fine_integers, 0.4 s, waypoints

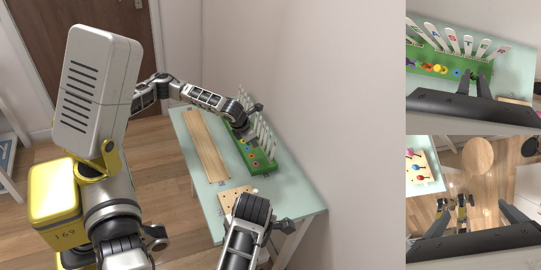R 298 -286 261, 0 0 -100, 0 -100 0, 110. L 583 134 116, 49 -6 -87, -7 -100 3, 15. Base. Camera 114 -502 947, 26 64 -72, 93 -37 1
29797,-28628,26130,-31412,21,-6,11000,58272,13389,11558,29914,-962,7904,1545,0,0,0

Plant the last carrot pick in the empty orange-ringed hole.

29783,-28547,26137,-31413,22,-9,11000,58272,13389,10558,29898,-898,7468,0,-76,-2,3
